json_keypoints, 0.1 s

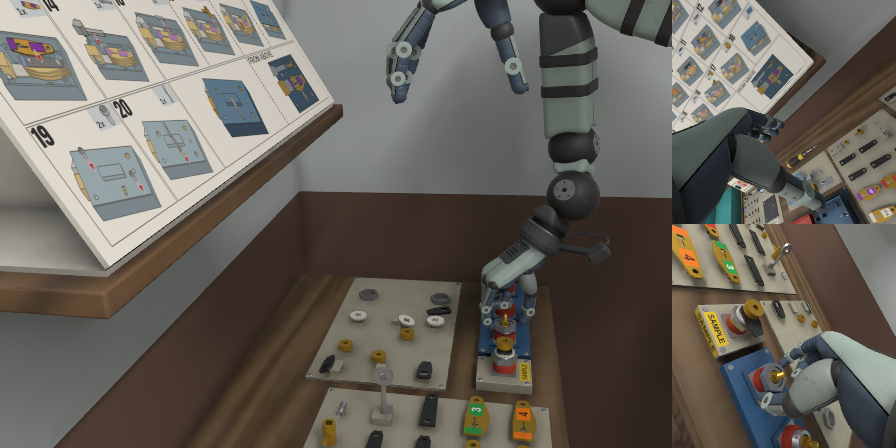R 391 -274 846, -1 -1 -100, 97 23 -1, 24, tips 13 14 104, 13 64 105, 5 37 62, -9 34 55. L 487 21 1233, 0 0 -100, -100 0 0, 81, tips 13 10 103, 18 -89 104, 3 -89 105, -11 -90 102. Base. Camera 537 585 1320, 10 -93 -34, -99 -9 -6
{"right": {"points": [391.7, -273.2, 966.2, 369.7, -278.9, 846.3, 412.2, -268.8, 846.0], "thumb": [12.7, 14.3, 104.2], "index": [13.1, 64.3, 105.1], "middle": [5.3, 36.9, 62.0], "ring": [-8.8, 33.5, 55.3]}, "left": {"points": [487.2, 20.5, 1353.1, 436.6, 20.7, 1233.2, 537.2, 20.7, 1233.0], "thumb": [12.6, 10.3, 103.3], "index": [17.7, -89.0, 104.3], "middle": [3.3, -89.5, 105.3], "ring": [-10.6, -90.1, 102.1]}, "base": [0.0, 0.0, 0.000]}

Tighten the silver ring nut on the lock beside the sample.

{"right": {"points": [392.5, -272.8, 966.3, 376.0, -284.9, 846.3, 408.9, -260.3, 846.3], "thumb": [12.7, 16.3, 104.2], "index": [13.1, 62.3, 105.1], "middle": [5.3, 37.0, 62.6], "ring": [-8.8, 33.5, 55.4]}, "left": {"points": [487.4, 20.6, 1353.1, 436.7, 20.9, 1233.3, 537.3, 20.9, 1233.0]}, "base": [0.2, -0.2, 0.000]}
